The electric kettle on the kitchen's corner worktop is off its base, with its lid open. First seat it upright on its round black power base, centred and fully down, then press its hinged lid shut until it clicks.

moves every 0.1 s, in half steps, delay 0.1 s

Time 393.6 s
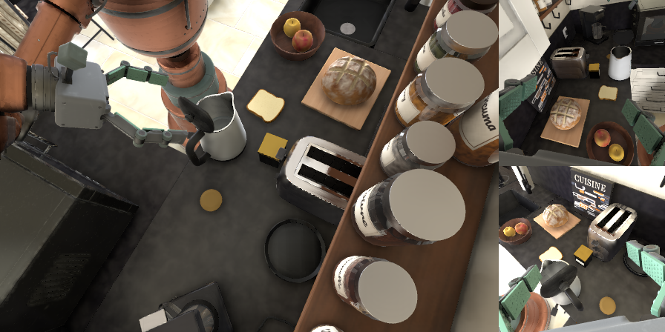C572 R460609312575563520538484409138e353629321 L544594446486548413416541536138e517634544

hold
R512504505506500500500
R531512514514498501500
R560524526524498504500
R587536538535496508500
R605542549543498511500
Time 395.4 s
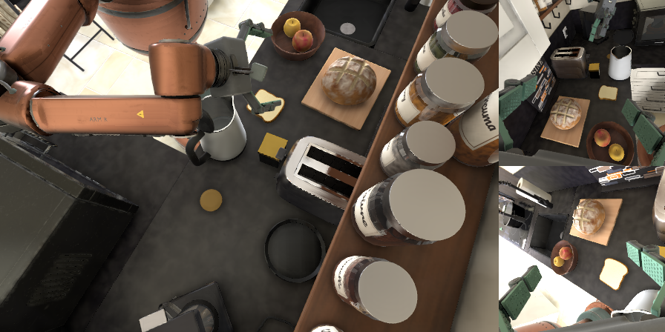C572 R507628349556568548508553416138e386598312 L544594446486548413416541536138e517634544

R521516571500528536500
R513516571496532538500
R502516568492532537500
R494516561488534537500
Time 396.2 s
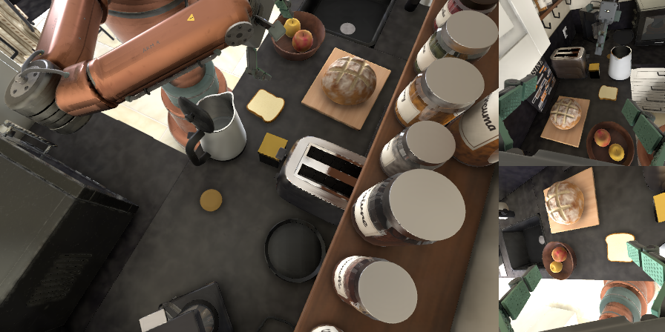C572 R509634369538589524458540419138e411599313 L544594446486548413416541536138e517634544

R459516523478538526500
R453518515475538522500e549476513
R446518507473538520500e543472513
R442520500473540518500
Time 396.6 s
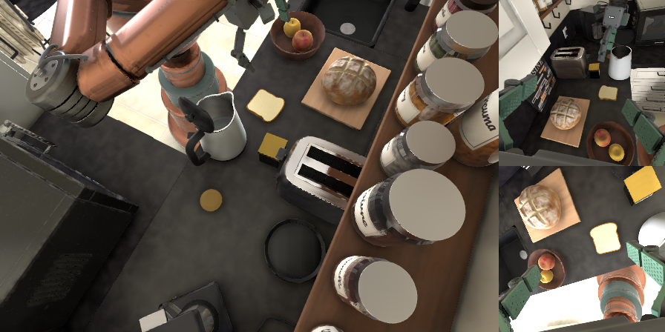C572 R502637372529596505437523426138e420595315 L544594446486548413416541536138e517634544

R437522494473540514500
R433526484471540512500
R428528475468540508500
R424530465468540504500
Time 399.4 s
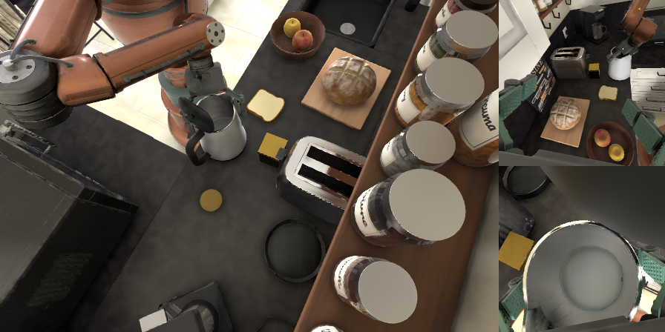C572 R467678334512582444402500478138e402594312 L544594446486548413416541536138e517634544

R500500500500500500467
hold
R500500502
hold
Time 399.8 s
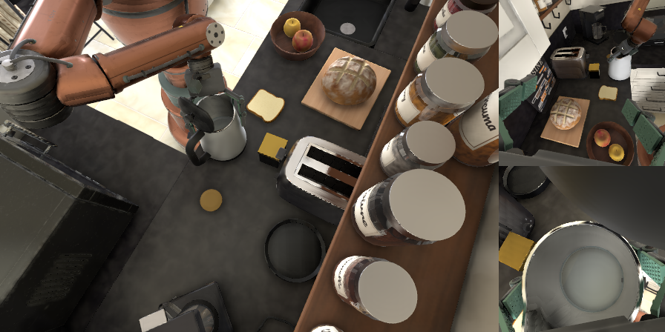C572 R467678333512582444402500478130e402594312 L544594446486548413416541536138e517634544

hold
hold
hold
hold
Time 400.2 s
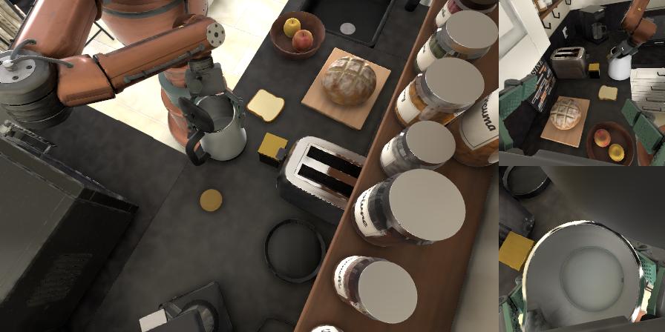C572 R468678334513582444402500478126e402594312 L544594446486548413416541536138e517634544

hold
hold
R498480498
R498458496
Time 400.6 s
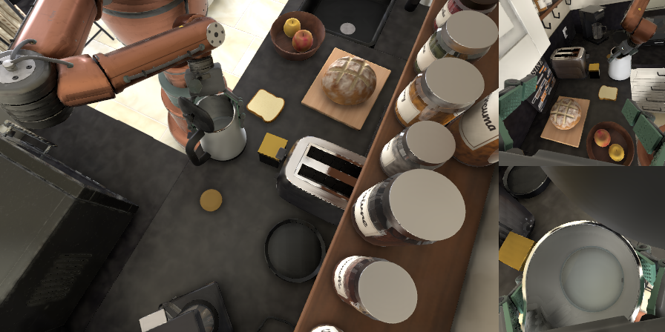C572 R467678334513582444402500478126e401594312 L544594446486548413416541536138e517634544

R497424492
R499394492
R498372494
R498374494
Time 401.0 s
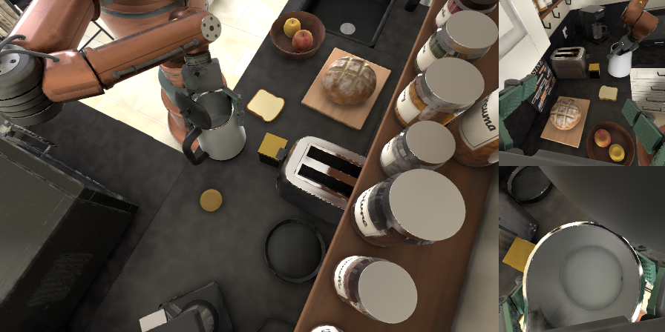C572 R467667332512582444402500478126e396588314 L544594446486548413416541536138e517634544

R498394494
R496422496
R496452498
hold
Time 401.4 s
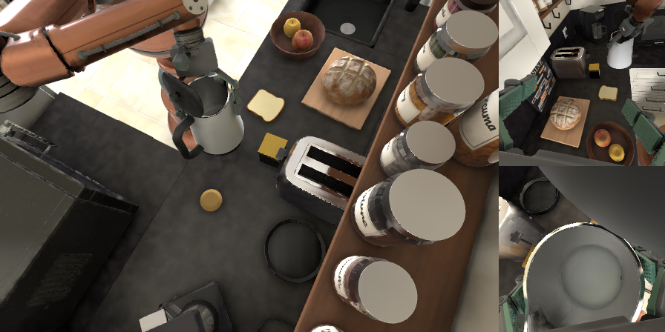C572 R467652331513582445402500478126e390583315 L544594446486548413416541536138e517634544

R500486502
hold
hold
hold
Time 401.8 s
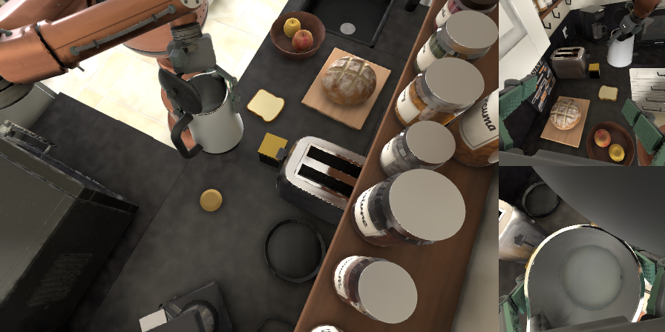C572 R467650331513582444402500479123e390583315 L544594446486548413416541536138e517634544

R507492482
R517492453
R531492416502498502500
R541492389
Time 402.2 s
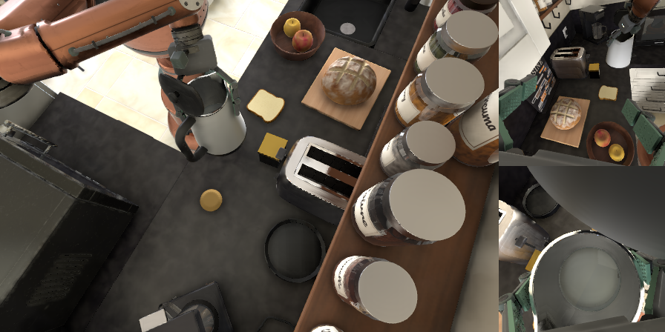C572 R469650326513582444402501478120e388582316 L544594446486548413416541536138e517634544

R546492373502496502500
R549490367502498502500
R551492364
R553490364502498500500
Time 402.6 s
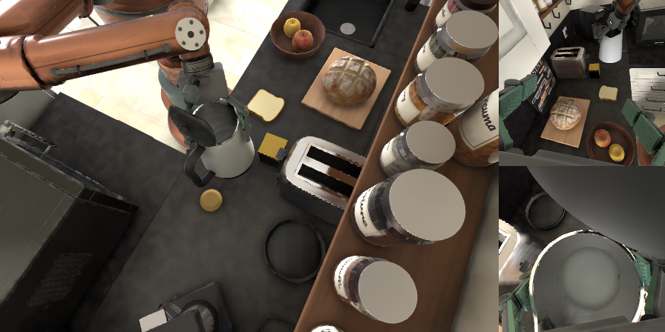C572 R476651306512584446403499477119e386582316 L544594446486548413416541536138e517634544

R555494366502496500500e526514492
R562496370e542516491
R568500373e559524488
R578504381500498500500e575530489
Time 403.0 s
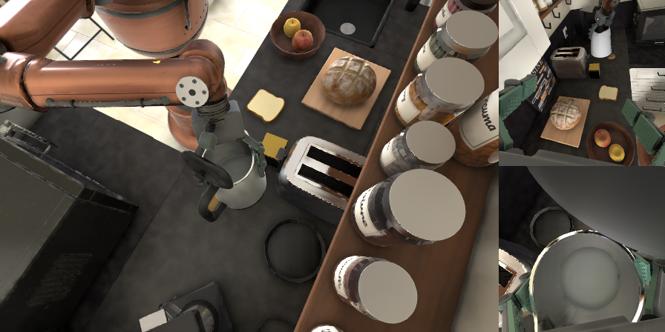C572 R485652283513585448403499475119e392585314 L544594446486548413416541536138e517634544

R589510386500498500500
R595516394500496500500
R604518401
R608522409500496498500
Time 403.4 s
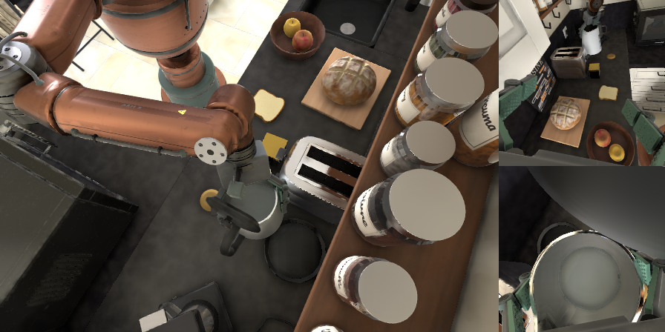C572 R500655264513585449404499474119e408593313 L544594446486548413416541536138e517634544

R611526415
R609528419
R594528434498498498500
R573530451
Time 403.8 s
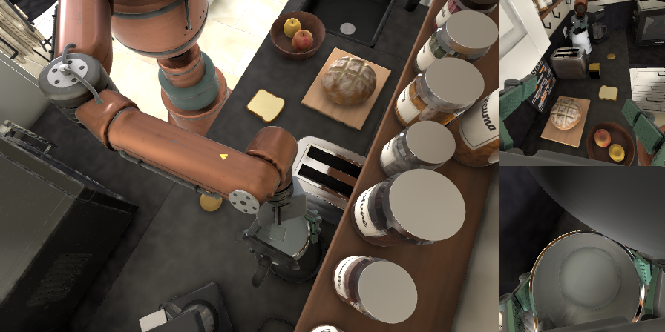C572 R517661248514585450404499473119e431602317 L544594446486548413416541536138e517634544

R544534475
R523538490
R510534501
R502528504 L496498504
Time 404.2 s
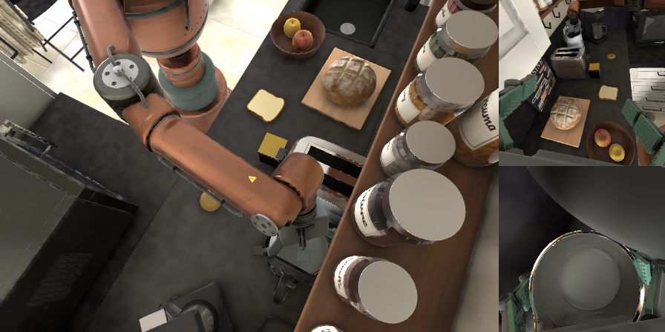C572 R525669243515585449404500472119e440608321 L544594446486548413416541536138e517634544

R500518506
R498518506
hold
R500516504
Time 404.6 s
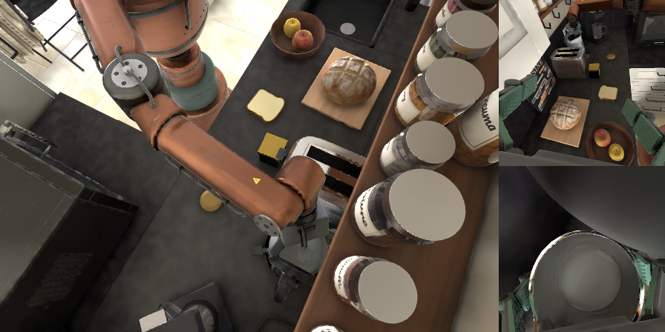C572 R525671243513585449404498471119e442608322 L544594447486548413416541536138e517634544

hold
hold
hold
R500510502502500496500
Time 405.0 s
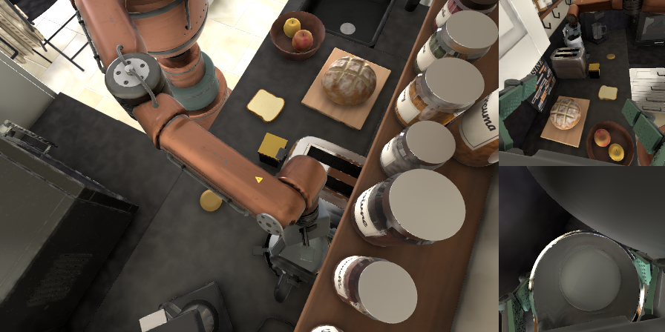C572 R525671243513585448404497471119e442608322 L544594446486548413416541536138e517634544

R500504500502500500500
R502498500500500502500
R500492498500500504500
hold
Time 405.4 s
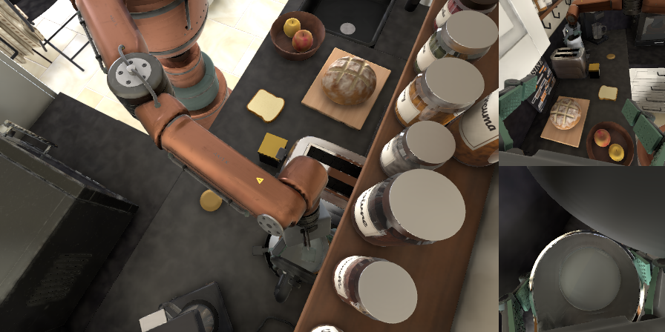C572 R526672243512585449404496471119e444608323 L544594446486548413416541536138e517634544

R496492496500500502500
R496494498
R498496502
hold
